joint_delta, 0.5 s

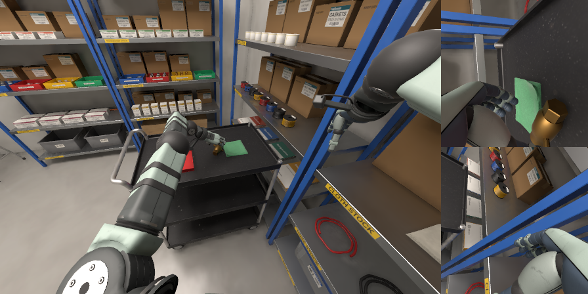R joints 148 0 53 67 63 -34 -23, 569 -42 1191, 0 0 -100, 100 0 0, 81, tips 13 -10 103, 18 89 104, 3 90 105, -11 90 102. L joints 103 20 -54 38 -75 10 -51, 659 405 924, 54 20 -82, -35 94 -1, 63, tips 13 -2 105, 18 -77 106, 3 -77 105, -10 -78 102. Torso joints 685. Head 32 39. Camera 128 47 1429, 66 41 -63, 52 -85 0

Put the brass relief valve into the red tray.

R500500500501500500500500 L397588607266547419583497t500497500i500501500m500501500r500501500
